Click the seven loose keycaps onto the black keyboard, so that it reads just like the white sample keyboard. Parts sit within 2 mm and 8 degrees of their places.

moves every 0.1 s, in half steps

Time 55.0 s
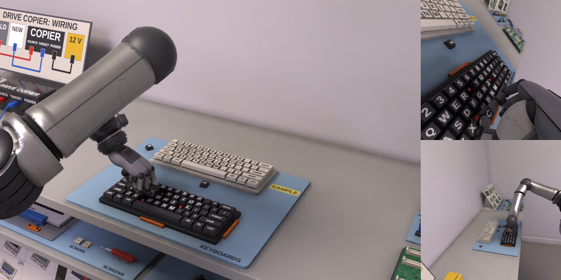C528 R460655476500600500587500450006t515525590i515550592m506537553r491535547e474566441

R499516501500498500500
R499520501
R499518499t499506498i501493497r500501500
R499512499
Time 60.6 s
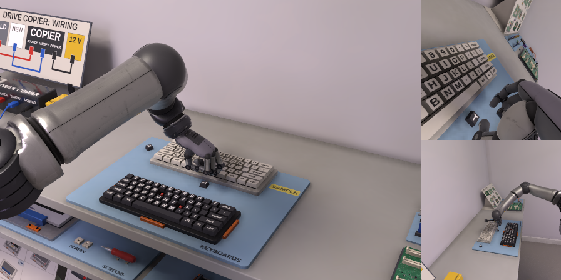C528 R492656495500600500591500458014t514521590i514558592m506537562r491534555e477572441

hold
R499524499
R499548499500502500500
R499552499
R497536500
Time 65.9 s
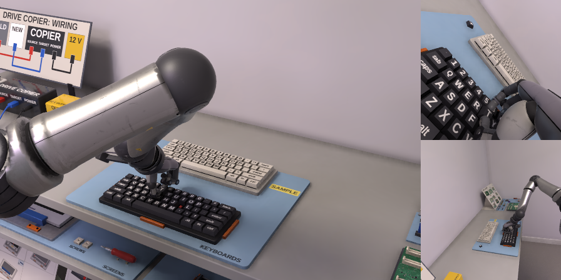C528 R470659482501600500550500587006t515525591i515550592m506538553r491536547e489565414

Rt500502499i500498499
R499498501496500502500t500499500i500501500
Rt500497500i500502500
R499496501496500502500t500496500i500504500
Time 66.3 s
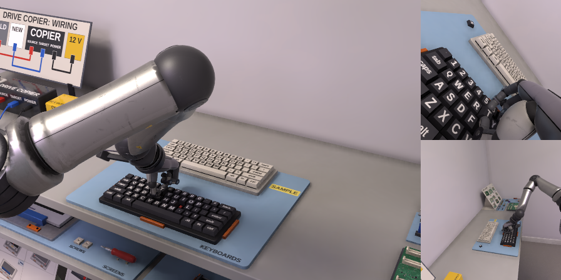C528 R470659482500600498550502587009t515523591i515551592m506538553r491536547e488564414

R499494499t500495500i500505500
R497490494496500502500t499498500i499506500m500499504r500499504
R492486488494500503500m500500505
R488486478493500505500m499500506r500499505
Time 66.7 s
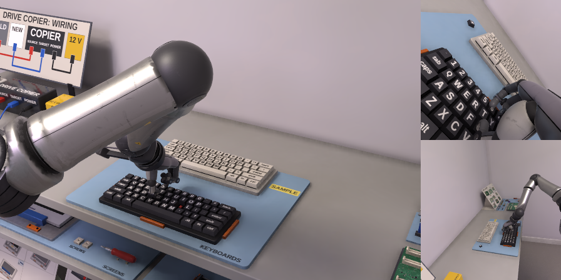C528 R470657481498600496550504586014t514520591i514557592m506537557r491535551e488563414

R485488472489500506500m499500505r500499504
R488492478m500499504r500499504
Rm500499503
R496498496
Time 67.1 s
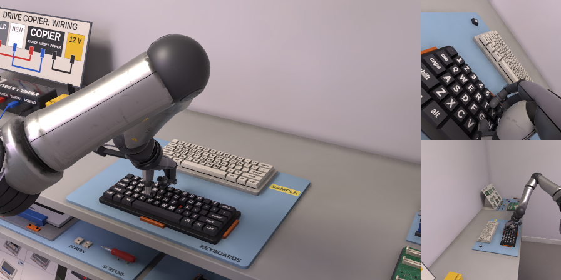C528 R468656478496600492550509586014t514520591i514558592m505536561r491534555e487560412

Rm500500501
R497498500
hold
R497504500
R497514500
R499522499
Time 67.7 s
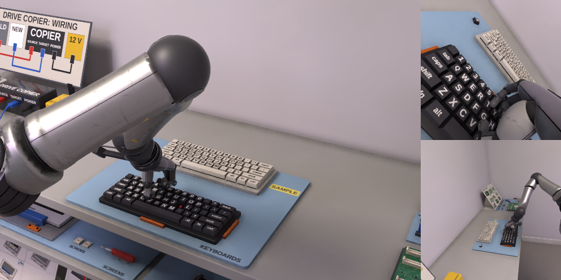C528 R468657478496600492550509586014t514520591i514558592m505536562r491534555e487560413

R500528500
R500524500e509524505
hold
R497516497i499502502
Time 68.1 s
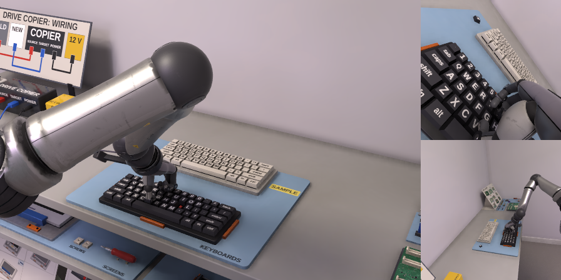C528 R468659478496600493550508586013t514520591i515556589m505536562r491534555e488563414

hold
Ri499503504
Ri499504504
R496510496i499504505
R496490496
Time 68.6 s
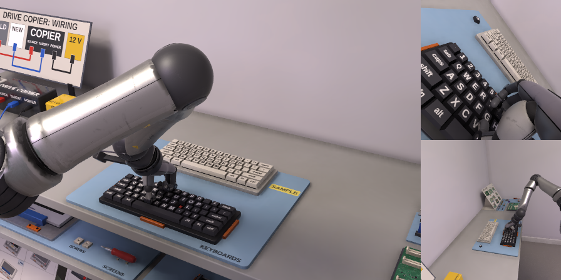C528 R468659478496600493550508586013t514521591i515557590m505536562r491534555e488563413

R496470502496502502500i499505505
R493460529500508500500i499504504
R489460563506518497500i499501501
R479468600508528494500i500498498
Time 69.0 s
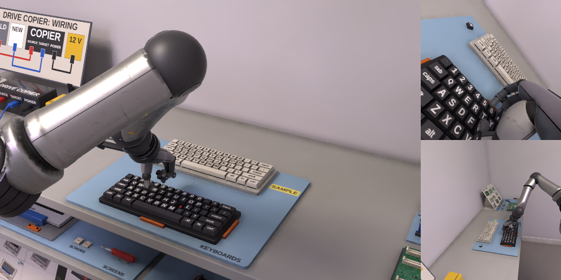C528 R467654484496600494555507583016t514520591i513561594m505536562r491534555e486559415

R475480626508536494500i501497497
R469488642508538494500
R467494646510540492500e428526627
R466498647507540493500e424544623
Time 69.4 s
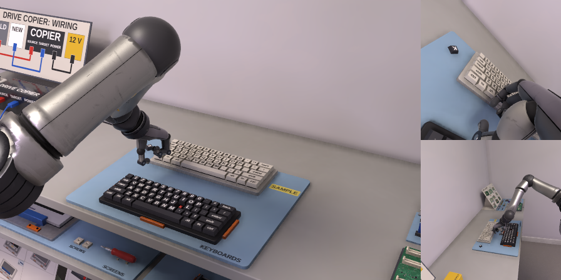C528 R463652507500600499572501569014t514520591i514558592m505536562r491534555e476560436

R466502647504542496500
R467506649501542499500
R469510642501540501500
R473516616501532501500
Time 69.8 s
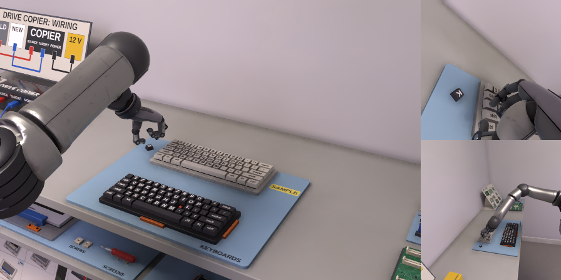C528 R458653531500600499587500550014t514520591i514558592m505536562r491534555e461571454

R480518584503524500500
R488514549
hold
R499502507501502499500
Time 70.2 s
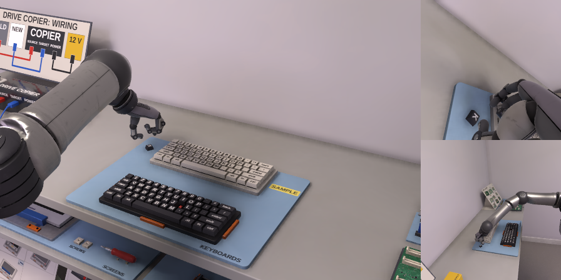C528 R456655540500600500590500543014t514520591i514558592m505536562r491534555e451581461

hold
hold
hold
R500526497500498500500
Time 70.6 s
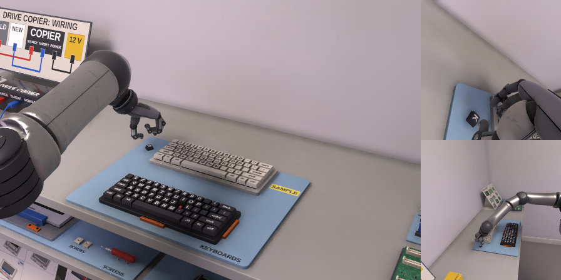C528 R456656540500600500590500543014t514520591i514558592m505536562r491534555e451582462

R503550497
R501552499
R500536500
hold
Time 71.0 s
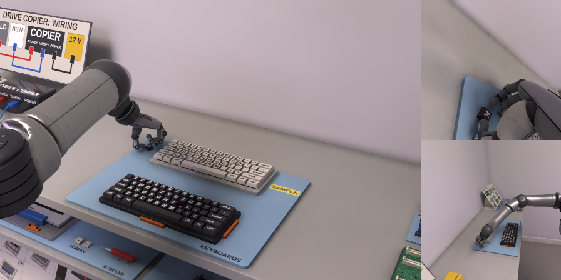C528 R456663540500600500590500544014t514520591i514558592m505536562r491534555e450586462

hold
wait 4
R500498497
hold
R501498499
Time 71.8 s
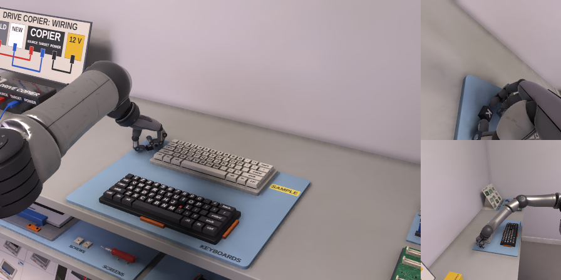C528 R456664540500600500590500544014t514520591i514558592m505536562r491534555e450587462

hold
hold
hold
Rt500504500i500495500
hold
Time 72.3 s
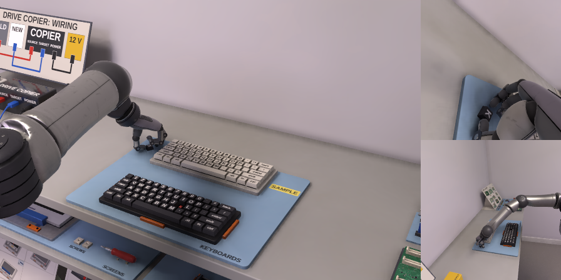C528 R456664540500600500590500544012t514522591i514556592m505536562r491534555e450587462

Ri500495500
Rt501503500i501495500
Ri501495500
Rt500502500i500495500
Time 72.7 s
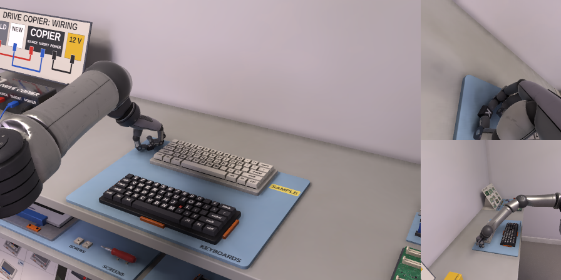C528 R456664540500600500590500544006t515525591i515550592m505536562r491534555e450587462

Rt500500499i500499500
Rt500501498i501498498
Rt500504498i501495497m500500498r500500498
Rt500505498m500500497
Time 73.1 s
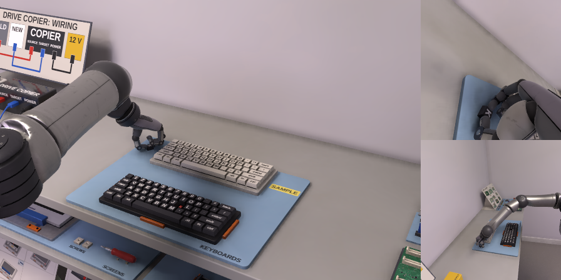C528 R456664540500600500590500544006t515525590i515550592m505536561r491534554e450587462

R499486499i501494497r500500497
R499462499t501506497m500500497
R503446484500504500500m500500497r500500498
R511444458500512500500r500500498
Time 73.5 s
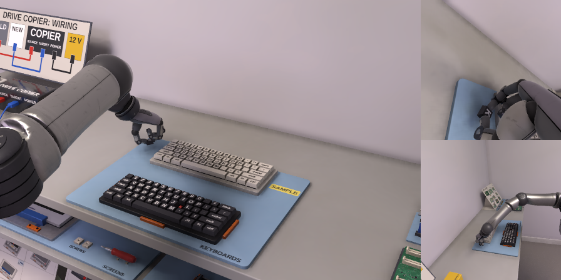C528 R457658539500600500591500542006t515525590i516550592m505537557r491534551e451584462

R521454432500530500500t500506498i501493497m500500497r500500498
R528466412500552500500
R531478406500570500500m500500498r500501498
R528486409499582499500
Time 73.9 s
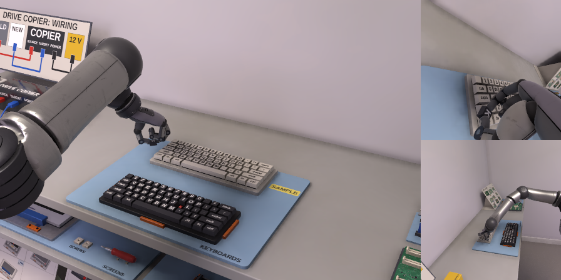C528 R462653525500600501599500515006t515525591i516549592m505537555r491534549e457575457

R526492418499588499500m500501498r500501498
R523494427499590499500
R521496432497592500500
R518496438497592500500r500501499
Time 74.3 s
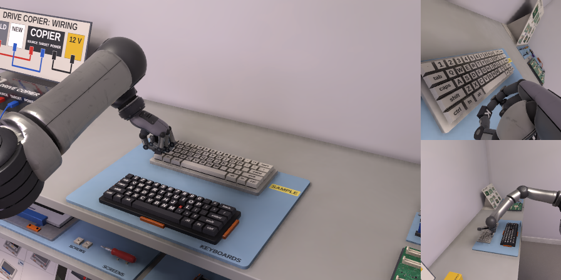C528 R466652513500600500593500464006t515525591i516549592m505538553r491535548e459574456

R517496440497592500500
R516496444499592499500
R516498447500592500500
R513498450500592500500
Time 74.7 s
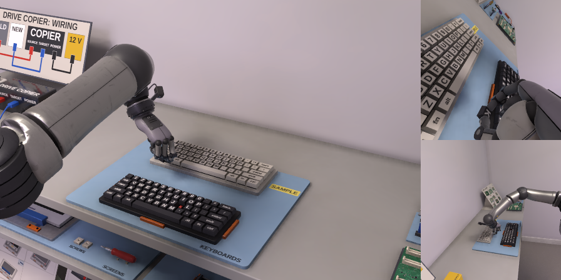C528 R469652504500600500562500422006t515525591i516549592m505538553r491536547e462577455

R515498451499590501500
R513498453497590500500
R515498454497590500500
R513498455499592499500
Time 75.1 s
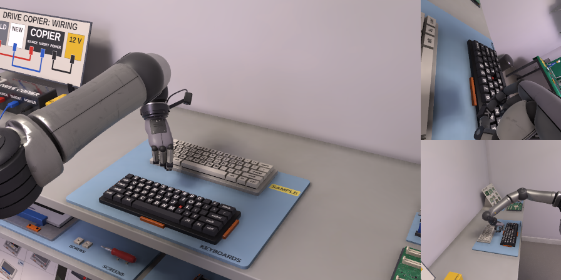C528 R471652496500600500514500401006t515525591i516549592m505538553r491536547e467580453

R512500457500592500500
R512498457500592500500
R512500460500590500500
R511498461500590500500
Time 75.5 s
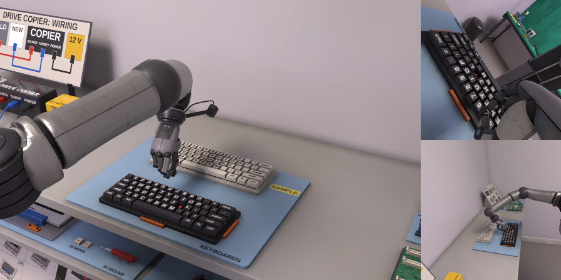C528 R474652490500600500463500407006t515525591i516549592m505538553r491536547e474581446

R511500461499592501500
R511500461499592501500
R511500461499592501500
R510500463500590500500
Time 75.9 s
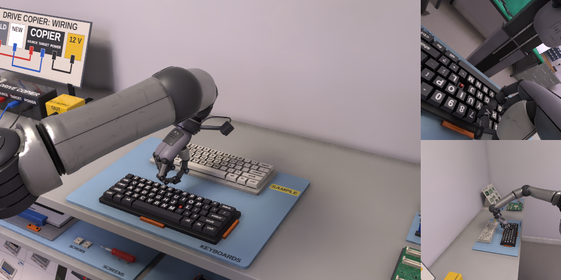C528 R476653483500600500421500439006t515525591i516549592m505538553r491536547e483580435

R508500464500590500500
R508500464500592500500e540484409
R510500466500592500500
R508502467500592500500
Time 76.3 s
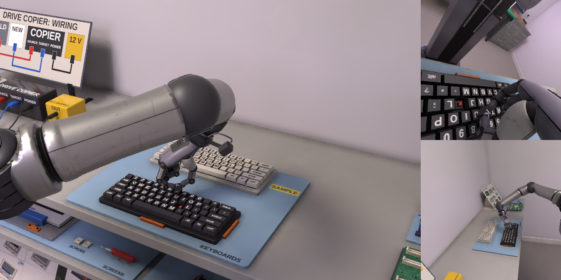C528 R478653478500600500401500487006t515525591i516549592m505538553r491536547e490577420

R508504467500592503500
R508504467500592503500
R506506470501582501500
R503506476500566500500
